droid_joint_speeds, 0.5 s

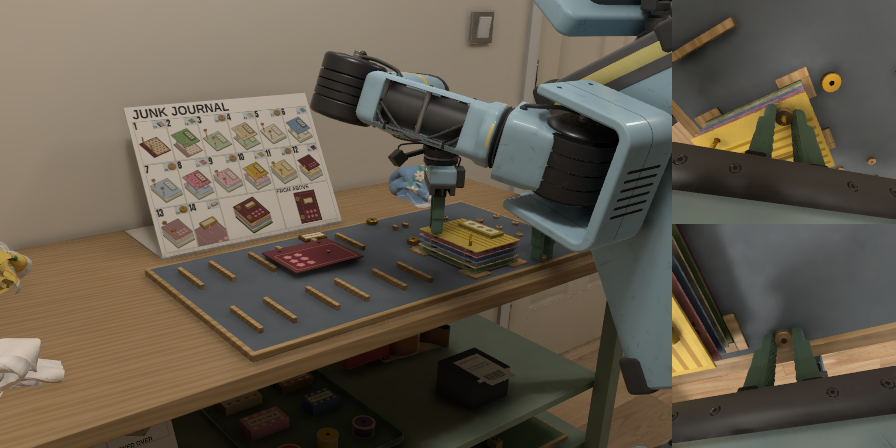R joints 121 23 -105 130 82 -78 -72, 327 -59 26, 0 0 -100, -2 -100 0, 19. L joints 133 28 -108 109 -83 75 -49, 459 96 73, 0 0 -100, 79 -61 0, 18. Torso joints 369. Base. Camera -486 1040 514, 76 -57 -32, -59 -81 3

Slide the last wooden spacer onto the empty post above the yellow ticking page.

[0.01, 0.00, 0.01, 0.00, 0.01, 0.00, 0.00, 1.00, 0.01, 0.00, -0.01, 0.00, 0.01, -0.01, -0.01, 1.00, -0.003, 0.000, 0.000, 0.000]
